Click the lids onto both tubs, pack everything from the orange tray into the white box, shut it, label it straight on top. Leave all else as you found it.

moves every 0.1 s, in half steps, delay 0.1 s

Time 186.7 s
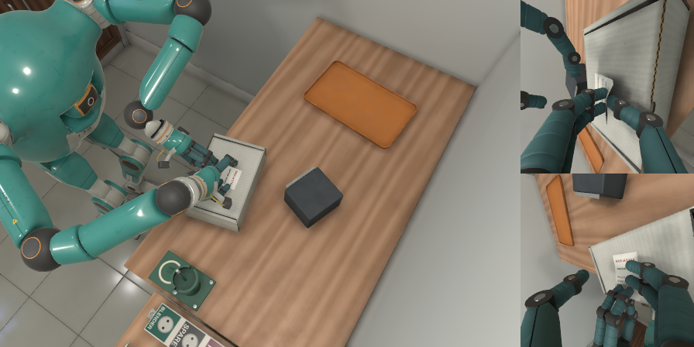C564 R473738364539571558456570443050t500466646i512533647m488533646e380713306 L460750373571563469442578525000t500506645i512493647m488493646e451688453

R515534537
R506538524
R501538517
R501532508
R499524504
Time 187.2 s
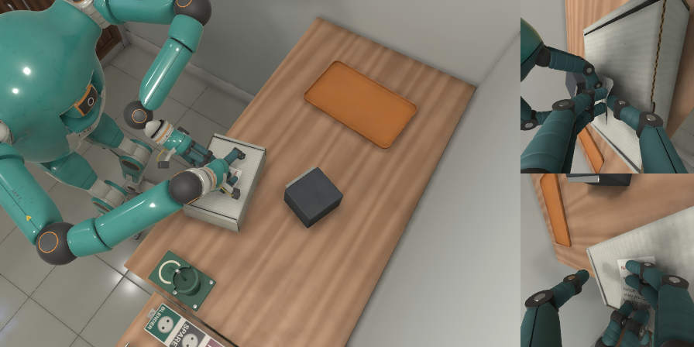C564 R477747372539571558456570443050t500466646i512533647m488533646e385717310 L460750373571563469442578525000t500506645i512493647m488493646e451688453

R499518501
R499518501
Rm500502501
Ri500505501m500504501 Lt500491496i500508496
Ri500506501m500505501 Lt500490495i500509495m500506497
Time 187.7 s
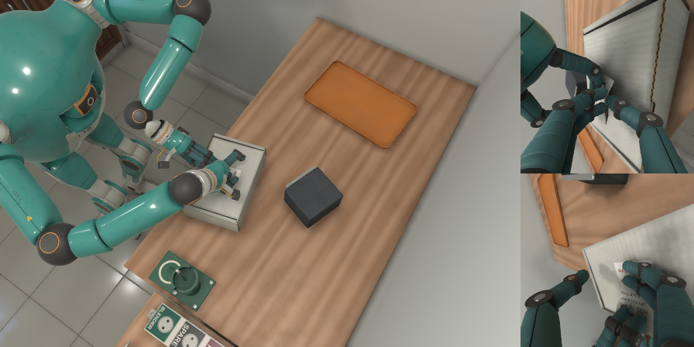C564 R476749372540572557456570443046t500466646i512529646m488529646e385718310 L460750373571563469442578525000t500506645i512493647m488493646e451688453

Ri500507501m500506501 Lt500492496i500507496m500504498
Ri500508501m500507501 Lt500494498i500505498m500503499
Ri500509502 Lt500498500i500502500m500501500
Ri500509502m500508501 Lt500501500i500499500m500499500
Ri500510502m500509501 Lt500502500i500498500m500498500
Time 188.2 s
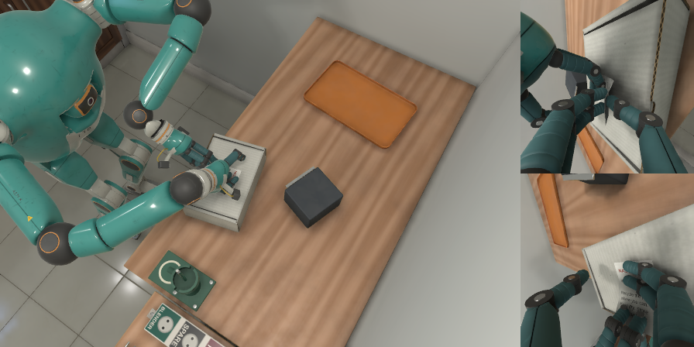C564 R476749372540572557456570443047t500466646i512529646m488530646e385718310 L460750373571563469442578525000t500506646i512493647m488492647e451688453

Ri500510502 Lt500504500i500497500m500496500
Ri500511501m500508501 Lt500504499i500495500m500495500
Rm500508501 Lt500509499i500493500m500493500
Ri500512501m500509501 Lt500509499
Ri500512502 Lt500508499
